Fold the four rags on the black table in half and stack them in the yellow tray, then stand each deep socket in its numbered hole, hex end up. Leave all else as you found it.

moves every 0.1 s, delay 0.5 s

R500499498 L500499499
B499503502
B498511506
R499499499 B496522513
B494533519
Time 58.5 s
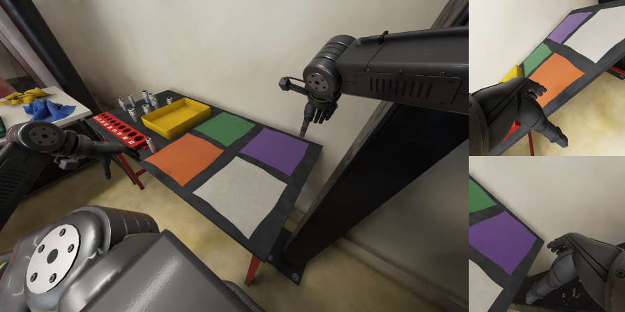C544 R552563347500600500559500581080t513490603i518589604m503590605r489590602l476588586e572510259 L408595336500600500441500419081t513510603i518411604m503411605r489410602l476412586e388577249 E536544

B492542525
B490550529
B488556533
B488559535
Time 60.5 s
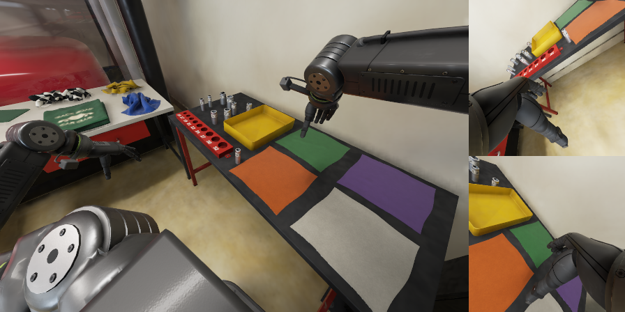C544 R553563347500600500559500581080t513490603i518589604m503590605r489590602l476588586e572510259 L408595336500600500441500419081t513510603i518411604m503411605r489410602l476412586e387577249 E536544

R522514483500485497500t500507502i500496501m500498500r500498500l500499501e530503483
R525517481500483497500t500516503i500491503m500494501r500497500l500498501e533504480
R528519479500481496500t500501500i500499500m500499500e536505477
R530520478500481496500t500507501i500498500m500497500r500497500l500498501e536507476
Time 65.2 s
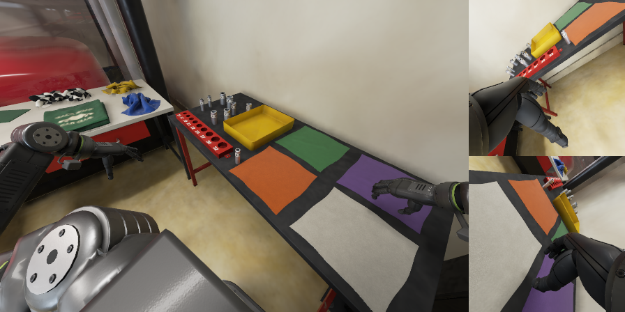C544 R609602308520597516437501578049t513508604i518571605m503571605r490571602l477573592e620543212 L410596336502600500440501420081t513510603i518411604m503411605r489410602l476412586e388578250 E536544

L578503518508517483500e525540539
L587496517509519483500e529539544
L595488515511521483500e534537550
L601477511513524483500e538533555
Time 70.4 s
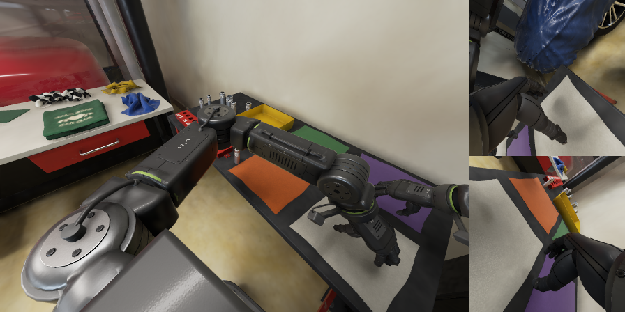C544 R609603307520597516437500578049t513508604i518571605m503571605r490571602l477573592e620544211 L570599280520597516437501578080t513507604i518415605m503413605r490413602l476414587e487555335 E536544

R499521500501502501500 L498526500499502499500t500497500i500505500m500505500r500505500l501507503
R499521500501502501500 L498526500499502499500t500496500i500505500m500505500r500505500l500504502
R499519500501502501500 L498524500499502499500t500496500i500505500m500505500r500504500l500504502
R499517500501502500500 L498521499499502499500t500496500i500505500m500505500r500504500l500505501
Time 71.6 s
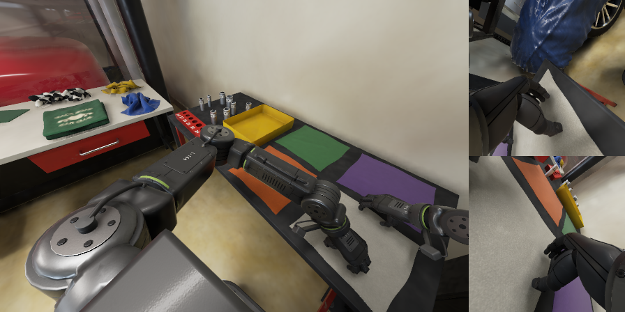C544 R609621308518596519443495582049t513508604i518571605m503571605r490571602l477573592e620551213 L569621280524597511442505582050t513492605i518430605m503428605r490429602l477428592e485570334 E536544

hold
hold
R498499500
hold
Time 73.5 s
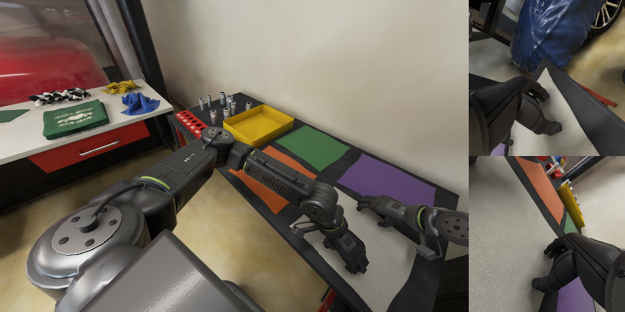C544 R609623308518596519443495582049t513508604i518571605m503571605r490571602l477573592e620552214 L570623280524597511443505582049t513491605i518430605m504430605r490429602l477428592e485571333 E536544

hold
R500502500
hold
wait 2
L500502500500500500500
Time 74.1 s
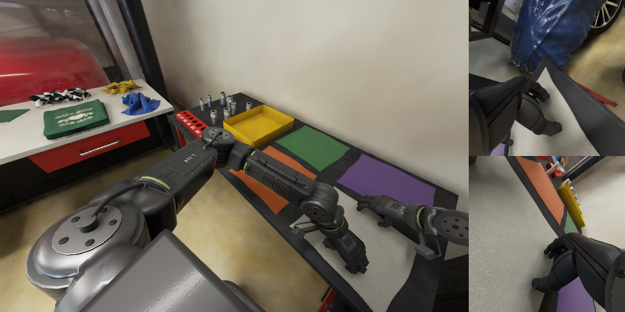C544 R610624309519596518443495582049t513508604i518571605m503571605r490571602l477573592e620553215 L570623280524596511442505582049t512492605i518430605m504430605r490429602l477428592e486572334 E536544

R499502500500500500500 L500502500501500501500
R499502500499500499500t498499501 L500502500503500502500
R499502500498501499500 L500502500504499503500
R499502500498501499500
L500502500
hold
Rt498499499
Rt500505500i500496500m500497500r500495500l500496500
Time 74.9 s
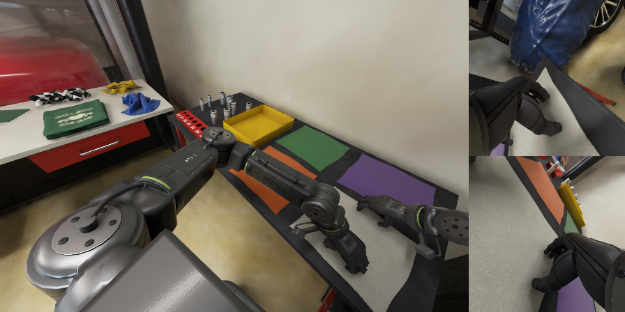C544 R610624309519596518443496582050t513508604i518571605m503571605r490571602l477573592e620552215 L570624280523597512442503582049t513492605i518430605m504430605r490429602l477428592e486571333 E536544

R500502500t501516498i500490499m500494499r500493500l500494500
Rt501524496i500486498m500492498r500493500l500494500
R500503500t501518497i500489499m500494499r500494500l500494500 Li500499501
Rt501509498i500492499m500493500r500492500l500491500
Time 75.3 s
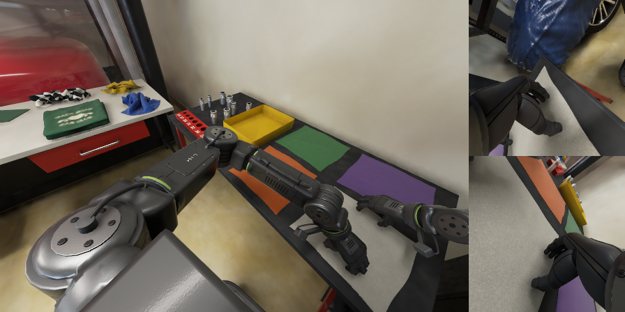C544 R610624309520597516444498583050t513508605i518571605m503571605r490571602l477573592e620551216 L570624280521597515442500581050t513492605i518430605m504430605r490429602l477428592e488570333 E536544

R499502499t501500500i500495500r500492500l500491500
Rt500497501r500493500
Rt500496501i500497500m500498500r500495500l500496500
Rt500497501l500497500
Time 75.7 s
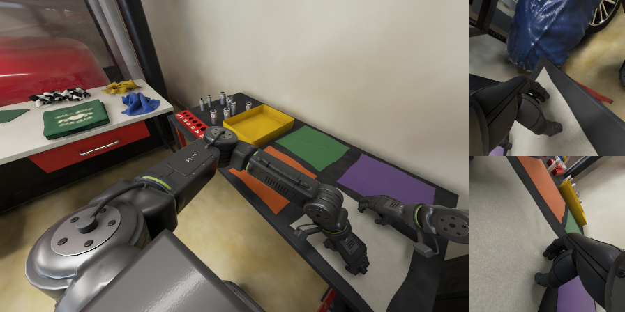C544 R610624309520597516444498583028t513522603i518562604m504564604r490565602l477567592e620551216 L570624280521597514442501581050t513492605i518430605m504430605r490429602l477428592e487571333 E536544

Rt500497501i500498500r500498500
Rr500498500
Rr500499500 Lt500497500i500500499m500501500r500504500l500504500
R500503499t500499500i500500501r500503500l500503500 Lt501486499i500506500m500504500r500506500l500506500
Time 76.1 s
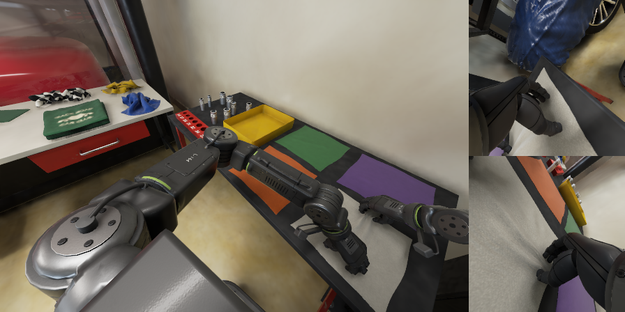C544 R610624309520597516444498583022t513523603i517559605m504558605r490556602l477557592e620552216 L570623280521597514442501581050t513492605i518430606m504430605r490429602l477428592e487571333 E536544

Ri500501501m500502501r500506500l500506500 Lt501477496i500512499m500507499
Rr500507500l500507500 L499502501500500500500t503466490i499520497m500511498r500505500l500504500
Lt503471489i500523496m500512498r500506500l500505500
Ri501501500 Lt499515503i500501500m500499501r499500500l500499500
R499503499499500499500 L499502501i501491502r500498500l500498500
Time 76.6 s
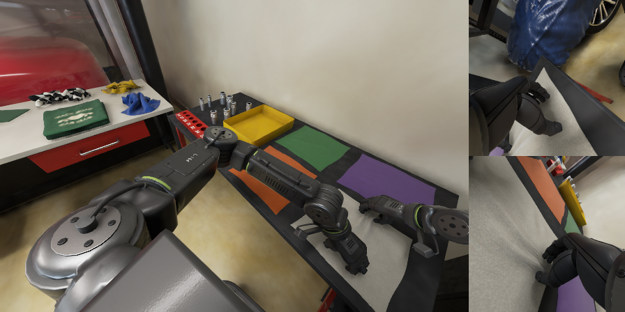C544 R610624309520597517444497583025t513520604i517558605m504558605r490553602l476555592e620552216 L570624280521597514442501581049t513491605i518430605m504430605r490431602l477430592e487571333 E536544

Rt500499501 Li501486502
Li501485502
Lt500507501i501484502
R500503499i501502500 Lt500506501i501484502
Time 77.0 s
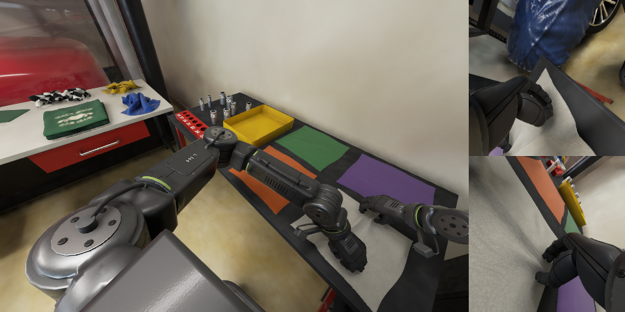C544 R610624309520597517444497583027t512520604i517559605m504559605r490560602l476562592e620552216 L570624280521597514442501581000t515457596i517447603m504442603r490438602l477436592e487571333 E536544

Li501484501
Lt500504500i501483501
Rt500499500i500502501 Li501483501
R499503499 Lt500495500i500498501m500501500r500505500l500505500
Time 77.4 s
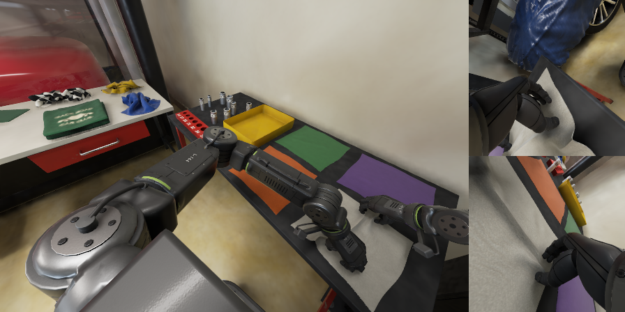C544 R610624309520596517444498583027t512519605i518559605m504559605r490560602l476562592e620551216 L570624280521597514442501581032t513483604i518442604m503436605r490435602l477433592e487571333 E536544

Ri500502501 L500502498t501485498i500505500m500503499r500507500l500507500
Lt502475495i500511498m500506499
Lt503474492i500514497m500508498r500505500l500504500
Lt500507501i501499500m500501500r500498500l500498500
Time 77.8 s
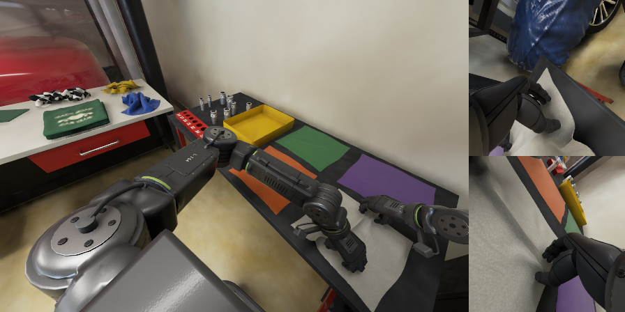C544 R610624309521596516444498583027t513520605i518559605m504559605r490560602l476562592e620551216 L570624280522597514442501581039t512488605i518437605m503436605r490435602l477433592e487571333 E536544

L499503501i501496501m500498501
Rt500501500i501500500m500499500r500499500l500499500 Lt498515505i501495502m500499502r500499500l500499500
Rt500501500 Li501495502m500501501
Rt500506499i500498500m500498500r500495500l501495500 Li500497501m500501500r500504500l500504500
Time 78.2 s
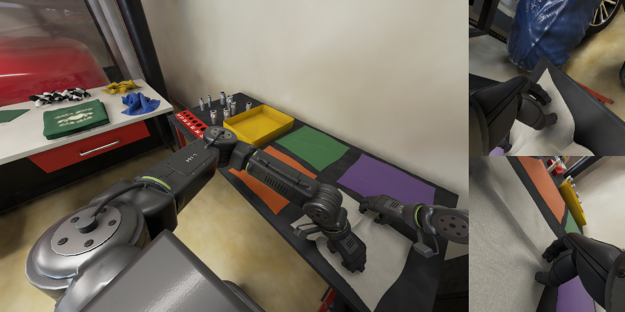C544 R610624309520596517444498583027t513519605i518559605m504559605r490560602l476562592e620551216 L570624280522597514442501581018t513471602i517441605m504440604r490441602l477440592e487571333 E536544

Rt502519495i500491498m500495498r500494500l501494500 Lt501487497i500504499m500504499r500507500l500507500
Rt503530489i499484496m500492497 L499502500t502476492i500510497m500506498
Rt503526489i500483495m500492497r500496500l500496500 Lt502477492m500506498
Rt502518491i500483495m500493498r500497500l500496500 L499502501t502480491i500514496m500506498r500502500l500502500
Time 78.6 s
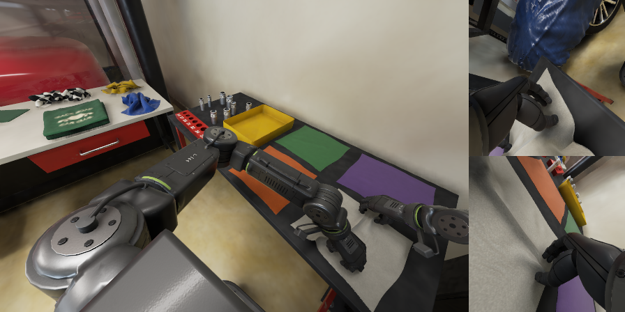C544 R610624309520596517444498583027t513519605i518559605m504559605r490560602l476562592e620551216 L570624280522597514442501581024t513479604i517444605m503440605r490440602l477438592e487571333 E536544

Rt501509496i500486496m500495499r500496500l500496500 L499502501t498516505i500496502m500499501r500498500l500498500
Rt502512494i499484495m500494499 L499502501t498517507i500494502m500497502r500501500l500501500
Rr500497500l500497500 Lt499510504i500498501m500498501r500503500l500503500
R500504499t502516491i499482493m500493498r500497500l500497500 Lt501491497i500503499m500503499
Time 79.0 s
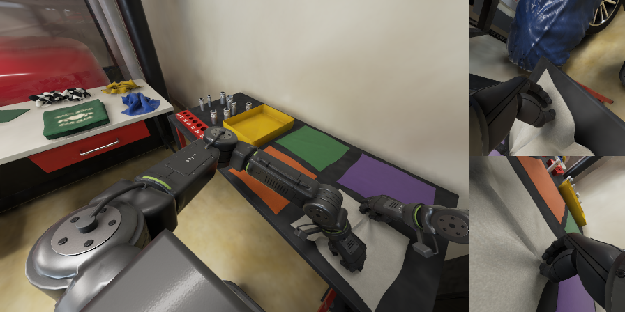C544 R610624309520597517444498583001t514539599i517554604m504553603r490554602l477556592e620551216 L570624280521597514442501581005t514463601i517446604m504445604r490447602l477445592e487571333 E536544

Rt502517491i499481493r500497500 Lt503476489i500510497m500507498
Rt502516492i500482494l500498500 Lt504471484i500515495m500509497
R500503499t502513493i500483494r500498500l500498500 Lt503480488
Rt502510495i501484495m501495498r500498500 Lt503486492i499514495r500501500l500501500
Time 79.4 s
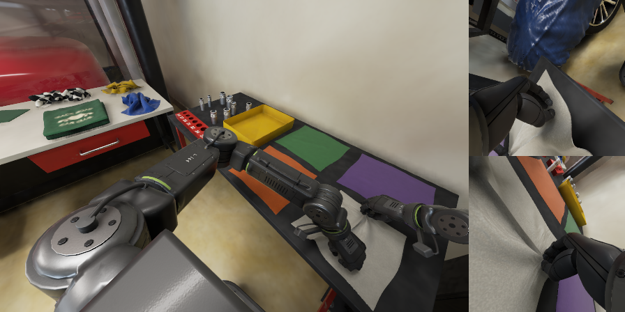C544 R610624309520596517444498583000t514541599i518553605m503551604r490550602l477552592e620551216 L570624280521597514442501581007t513467602i517449604m503446604r490447602l477445592e487571333 E536544

Rt501506498i500487496m501496499l500498500 Lt499518507i499496501m500496503r500499500l500499500
Rt502514493i500482494m501494498 Lt500509505i499501500m500497502r500503500l500503500
Rt503520488i499479491m500492497r500499500 Lt499513507i500496502m500497503
Rt503521487m500491496 Lt499503503i500496501m500503501r500505500l500506500
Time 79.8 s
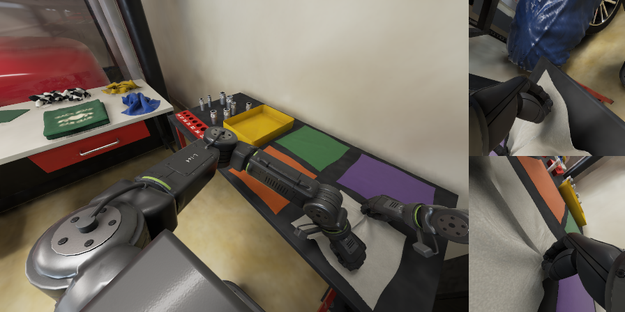C544 R610624309520596517444498583000t514542599i517553605m503549604r490547602l477549592e620552216 L571624280522597514442501581000t514454597i518450604m503453602r490450602l477449592e487571333 E536544

R499504498i498478490r500499500l500499500 Lr500505500l500506500
Ri494479491r500498500l500498500 Lt500496501m500505500r500505500l500506500
Rt504519488 Lt500496500m500505500r500505500l501506500
Lt500495500i500496501m500505500r500505500
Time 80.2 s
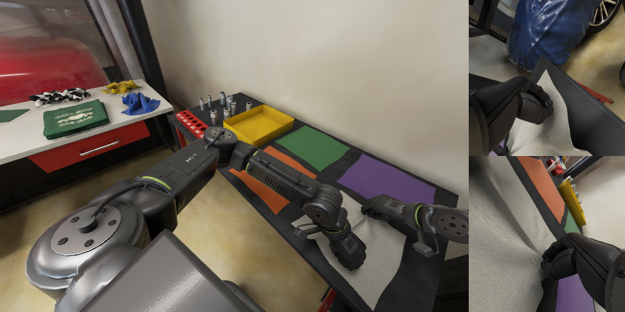C544 R610623309521596517444498583000t514541600i518552606m504548604r490545602l477547592e620551216 L570624280522597514442501581000t513463602i518449604m503451604r490451602l477450592e487571333 E536544

Rt505519488 Lm500505500
R500503499i497478491m501494498 Lt501492498i500499501m500502499r500497500l500499499
Lt502478491i500506498m501505496l500495499
Ri497478490m501493497r500499500l500499500 L500502500t505466482i500513496m501508495r500497500l500496500
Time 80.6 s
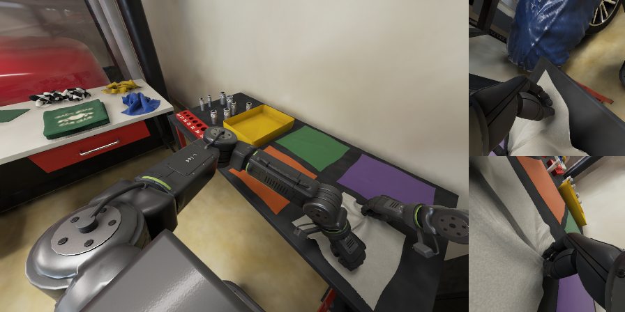C544 R610624309520596517444498583000t511544599i519551606m503545603r490544602l477545592e620551216 L570624280521597514442501581000t512464605i517448604m503455605r490457602l476457592e487571333 E536544

R500504499t505520488i497478490 L500502500t505466478i500516494m501510494
hold
Rm501493497r500499500l500499500 Lt505473481
R500503499t505520487i497477490r500499500 Lt506482487i498514494m501503499
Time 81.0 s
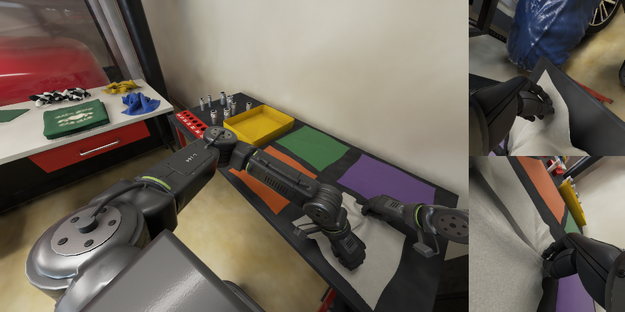C544 R610623309520596517444498583000t512544599i519551606m503544603r490543602l477544592e620551216 L570624280521597514442501581000t513463605i517448604m503458606r490461602l477460592e487571333 E536544

L499503501t505491493
Ri497476489m500492496 L499502501i498509496
Rt505521486r500499500l500499500
R499503499
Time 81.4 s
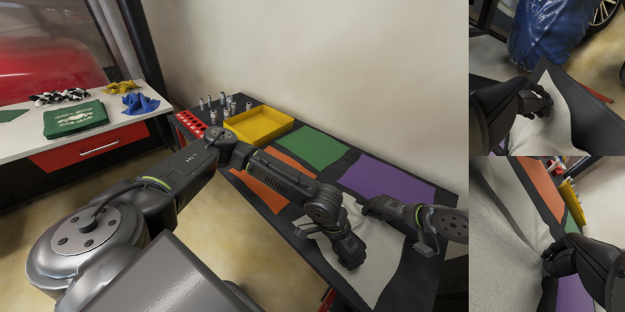C544 R610623309520596517444498583000t512545599i519550606m503544604r490542602l477544592e620551216 L570624280521597514442501581000t512440596i519451603m504466601r490457602l477456592e487571333 E536544

L499503501
hold
hold
Lt503493494
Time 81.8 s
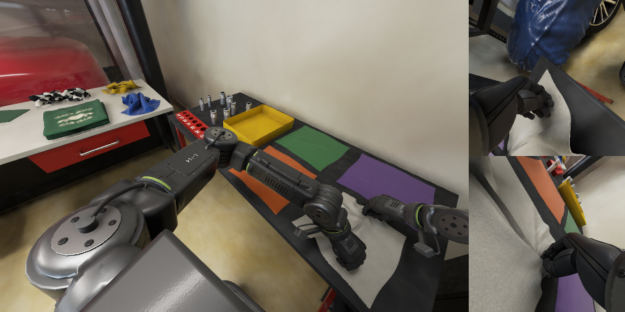C544 R610623309520596517444498583000t512545600i519550607m503544604r490541602l477543592e620551216 L570624280521597514442501581000t515436593i520454602m505466601r490457602l477456592e487571333 E536544

L498502501t501502501i498506499m499497501r500497500l499497500
L498501501500500500500t499518508i498504501m499493502l500497500
Lt499535511i499496503m500484504r500491500l500491500
Lt500525510i498501502m499490504r500498500l500498500
L499502501500500499500t500529510i499493503m500487504r500494500l500495500
Lt500532510i499486502m499478506r500492500l500494500
L499502501t500537510i498481501m499479505r500490500l501492500
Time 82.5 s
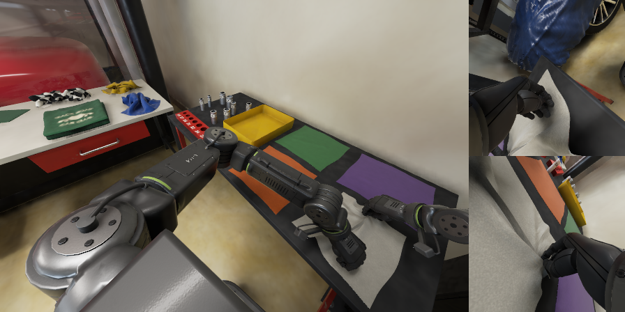C544 R610623309520596517444498583000t511545599i518551607m502543604r490540602l476542592e620551216 L570624280521597514442501581000t513437594i520454602m504466601r490456602l477455592e487571333 E536544

L499501501500500500500i497478501m499478507r500491500l500493500
Lt499536512i497475502r500495500l500494500
Lt499533511i496474502m499479509
Li496475502
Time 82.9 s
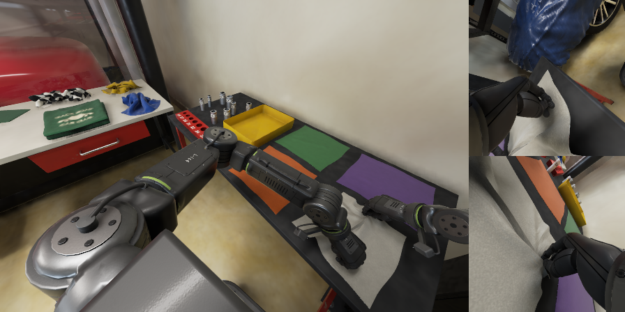C544 R610623309520596517444498583000t511545599i518551607m502543604r490540602l476542592e620551216 L570624280522597514442502581000t513444594i519456604m504466598r490450602l477449592e487571333 E536544

L500501499t500510502i498486500m500492502
L500501500t501505501i500494500
Lt501509501i502505500m500493501r500497500l500496500
Lt501510501i503510501m500495501r500496500
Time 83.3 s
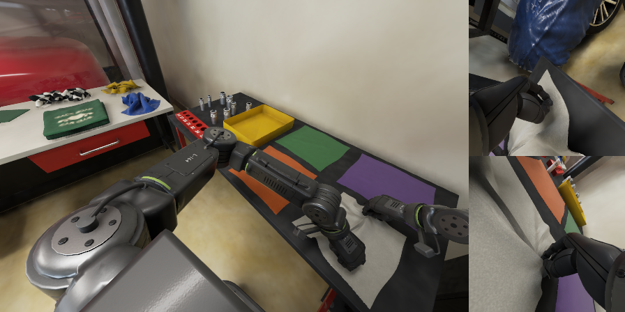C544 R610623309520597516444498583000t511545599i518551607m502543604r490540602l476542592e620551216 L570624280522597514442502581002t513462600i517444604m503452602r490440602l477440592e487571333 E536544

Lt501513500i503508500m500495500r500495500l500495500
Lt501516500i502503500m500494500r500494500l500494500
L498501501t501514500i501503500
Lt501511500i501503500
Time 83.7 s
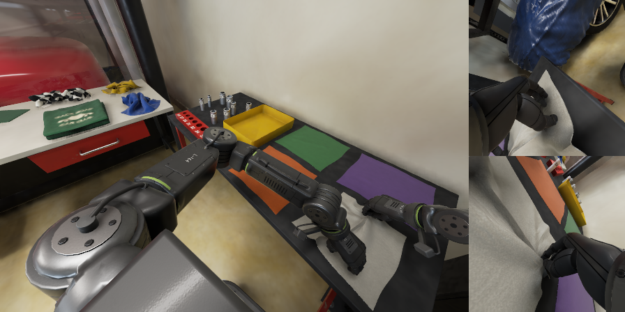C544 R610623309520597516444498583000t511545599i518551607m502543604r490540602l476542592e620551216 L570624280522597514442502581033t512478604i515425605m503441605r490440602l477439592e487571333 E536544

Lt501509500i501501501m500496500r500497500l500497500
Lt501508499i501501500r500497500
Lt501506499
L499502500t501500500m500501500r500501500l500501500
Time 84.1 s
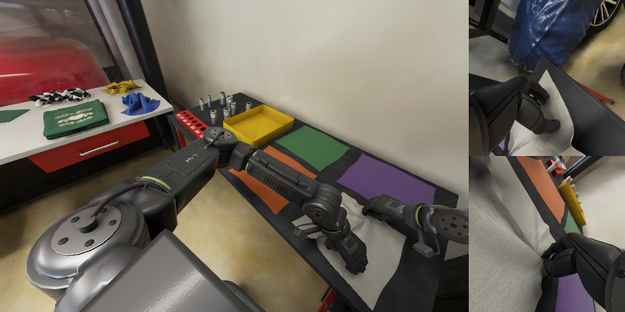C544 R610623309520597517444498583000t511546599i518551607m502543604r490540602l476542592e620551216 L570624280522597514442502581045t513489604i517430605m503434605r489433602l477432592e487571333 E536544

Lt500484501i500507500m500505500r500506500l500506500
L499501500t501471498i500513499m500508499
Lt502463494i500517498m500509498
Lt502473494m500508498r500505500l500504499
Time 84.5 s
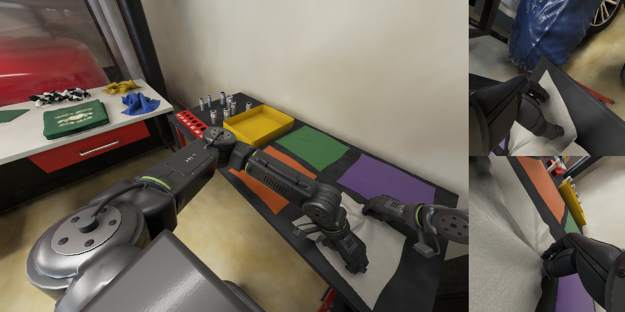C544 R610623309520597517444498583000t511545599i518551607m502543604r490540602l476542592e620551216 L570624280522597513442502581057t513499604i517430605m503430605r489430602l477428592e486571333 E536544

L499501500t501490497i500511498m500508499r500509500l500509500
L499500500t498522504i501490501m500493501r500496500l500496500
Rt505518488 Lt498527505i501482501m500488502r500490500l500490500
Ri498476489m502493497 Li501479501r500490500
